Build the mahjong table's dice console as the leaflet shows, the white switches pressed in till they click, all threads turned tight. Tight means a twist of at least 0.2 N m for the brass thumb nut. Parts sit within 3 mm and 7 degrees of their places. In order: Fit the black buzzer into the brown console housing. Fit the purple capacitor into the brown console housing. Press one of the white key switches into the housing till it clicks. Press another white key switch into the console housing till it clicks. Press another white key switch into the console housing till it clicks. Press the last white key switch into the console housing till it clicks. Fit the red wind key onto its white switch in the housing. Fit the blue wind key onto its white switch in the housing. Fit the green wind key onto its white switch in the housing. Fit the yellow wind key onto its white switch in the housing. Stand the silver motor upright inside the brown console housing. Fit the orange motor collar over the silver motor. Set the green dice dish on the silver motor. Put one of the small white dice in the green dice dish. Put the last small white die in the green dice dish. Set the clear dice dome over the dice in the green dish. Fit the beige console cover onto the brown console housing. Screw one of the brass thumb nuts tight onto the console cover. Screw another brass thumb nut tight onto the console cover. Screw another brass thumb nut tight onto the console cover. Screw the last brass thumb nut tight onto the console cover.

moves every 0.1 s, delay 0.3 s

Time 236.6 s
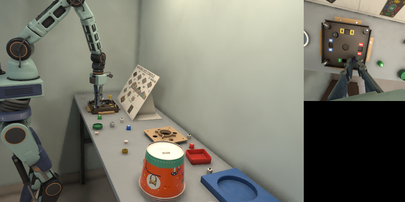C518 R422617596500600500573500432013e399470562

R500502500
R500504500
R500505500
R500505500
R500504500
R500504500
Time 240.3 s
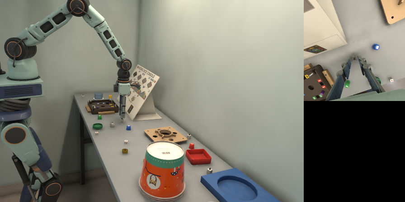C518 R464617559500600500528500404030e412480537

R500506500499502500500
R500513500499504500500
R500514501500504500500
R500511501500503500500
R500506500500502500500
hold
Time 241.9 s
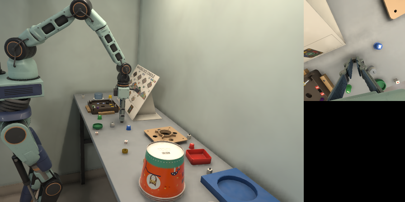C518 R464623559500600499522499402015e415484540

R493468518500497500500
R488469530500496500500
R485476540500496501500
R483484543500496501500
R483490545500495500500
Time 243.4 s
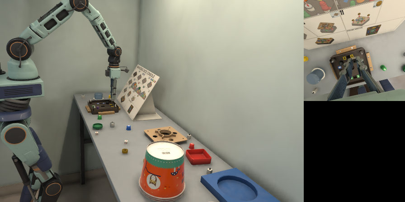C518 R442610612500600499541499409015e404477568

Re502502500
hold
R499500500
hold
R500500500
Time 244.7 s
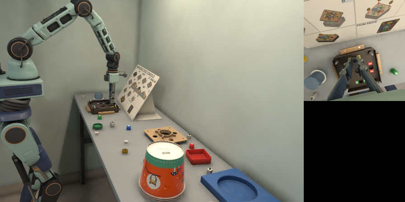C518 R441617615500600499542499409015e405480571

R500505500500499499500
R500505500
R500505500
R501505500
R500505500
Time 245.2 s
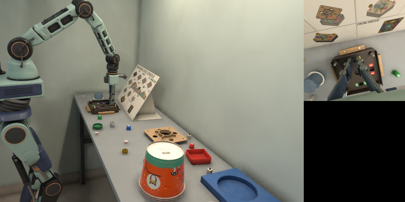C518 R441620615501600499542499409015e406482572

R500506500
R500508500500499500500
R501510500
R501501500500500500500
hold
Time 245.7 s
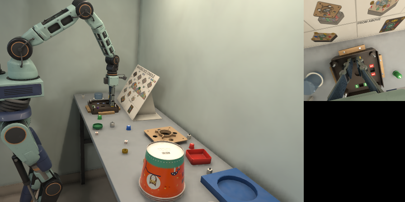C518 R441621615501600499543499410015e407483573

hold
hold
hold
hold
R500501500500500500510
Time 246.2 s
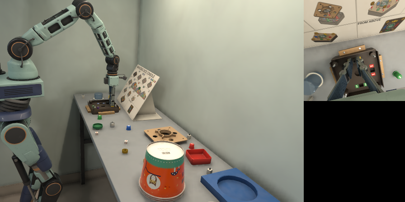C518 R441621615501600499543499410015e407483573

R500501500500499501507
hold
hold
R500498500
R500486500
R498472501
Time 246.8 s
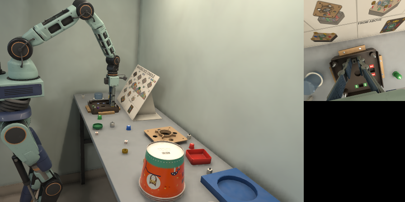C518 R441622615500600499543499410022e407483573

R488469509
R476474518500501500508
R467481526
R462487529
R460492530
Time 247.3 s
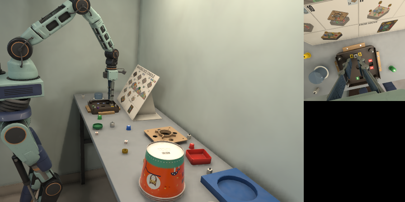C518 R436610619500600500543499410024e400475572

R459495531
R459498531
R459500531500501500500e485500519
R459501531
R460503530
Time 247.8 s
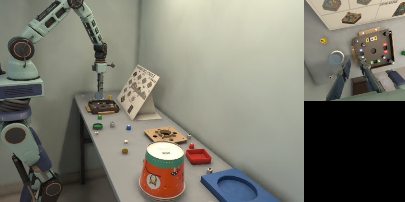C518 R412605636501600499542499409030e389471582

R459506531
R460509530
R464514528
R469519524501501500500
R480522515
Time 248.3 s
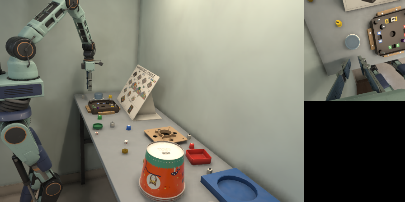C518 R392608651501600499542499409030e380473594

R492521506
R500513501
hold
hold
hold
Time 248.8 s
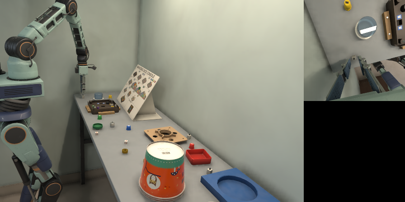C518 R383618658501600500541499409030e376480603

R500500500
hold
R500501500
R499506500500501500500
R499512501500503500500
R499514501500503500500
R500512501500502500500
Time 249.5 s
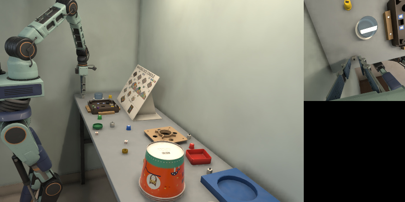C518 R383618658501600500541500409030e376480603

R500507500
R500502500500501500500
hold
R500499500500500500479
hold
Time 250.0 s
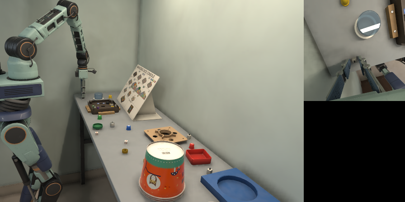C518 R383623658501600500537499407030e376484606

hold
hold
hold
hold
R500499499
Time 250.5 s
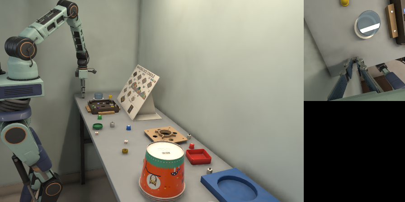C518 R383623658501600500537499407015e376484606

R501487498
R503473495
R509466483
R516469471500499501500e509474467
R522476462e512476464
R524483458499499501500e510480466
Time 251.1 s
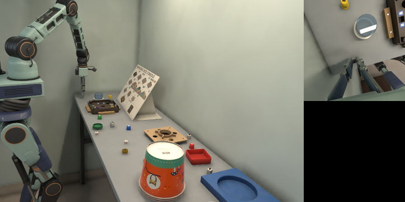C518 R384614655501600500537499407015e376476600

R524489457499499500500e509484469
R525493455499499500500e509486471
R526497455499499500500
R525500455499499500500
R525504455500499500500
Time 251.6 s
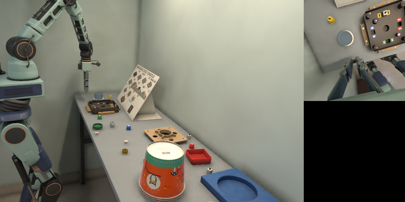C518 R396605635501600500539500408015e381466581

R525508456500498500500
R523514460
R520520465
R512523478
R505521491
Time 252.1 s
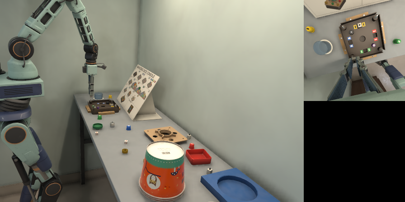C518 R411608609500600500541500409015e388464569

R501513499
hold
hold
hold
hold
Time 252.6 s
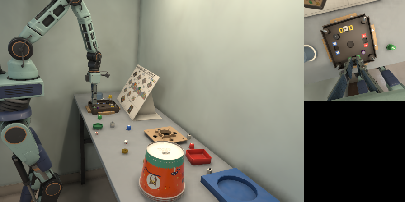C518 R414617603500600500541500409015e393468571

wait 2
R500501500
R501503501
R501505501
R500505500
R500505500
R500505500
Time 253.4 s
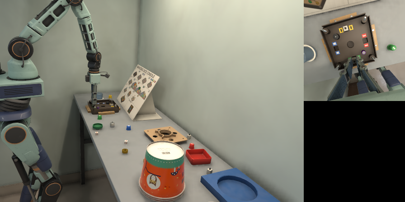C518 R415618603500600500541500409015e394469572

R500506500
R500506500
R500505500
R500505500
R500506500
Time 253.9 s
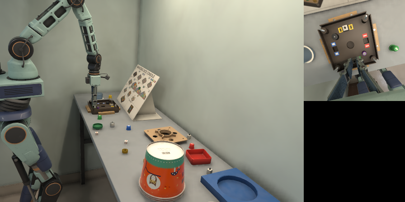C518 R415621603500600500541500409015e395471573

R500508501
R500509501
R500500500
hold
hold
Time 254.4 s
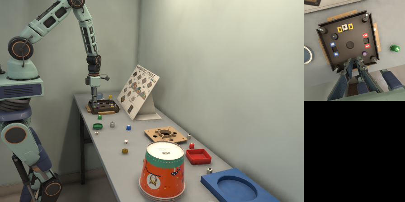C518 R415621603501600500541499409015e395472574

hold
hold
hold
R500500500500500500510
R500500500500500500507
